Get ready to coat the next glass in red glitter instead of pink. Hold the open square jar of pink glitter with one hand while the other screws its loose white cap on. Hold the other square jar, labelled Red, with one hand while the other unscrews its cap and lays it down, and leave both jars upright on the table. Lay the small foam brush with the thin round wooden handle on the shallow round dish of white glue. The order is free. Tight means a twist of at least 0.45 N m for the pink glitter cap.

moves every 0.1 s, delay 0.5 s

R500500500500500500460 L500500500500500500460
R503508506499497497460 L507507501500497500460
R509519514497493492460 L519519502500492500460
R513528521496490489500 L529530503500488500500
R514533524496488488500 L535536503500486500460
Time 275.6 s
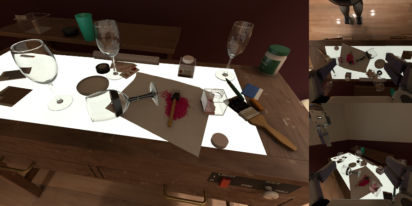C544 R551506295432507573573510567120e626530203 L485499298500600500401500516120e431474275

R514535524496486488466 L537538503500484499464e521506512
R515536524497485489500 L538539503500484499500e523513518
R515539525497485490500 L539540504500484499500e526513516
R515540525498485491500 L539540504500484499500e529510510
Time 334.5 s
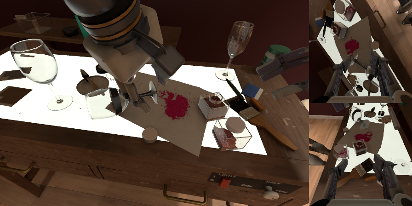C544 R569552323428569508511500599070e611506251 L498546309524591534434541437054e417491286

hold
hold
hold
hold
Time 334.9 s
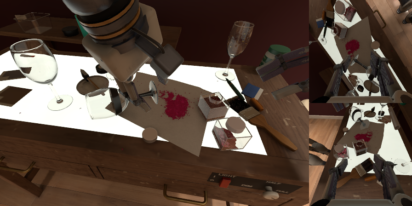C544 R569552323428569508511500599070e611506251 L498546309524591534434541437054e417491286

hold
hold
hold
hold
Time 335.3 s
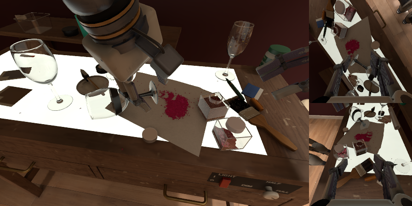C544 R569552323428569508511500599070e611506251 L498546309524591534434541437054e417491286

hold
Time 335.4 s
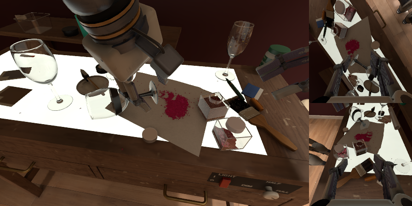C544 R569552323428569508511500599070e611506251 L498546309524591534434541437054e417491286

hold
hold
hold
hold
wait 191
done
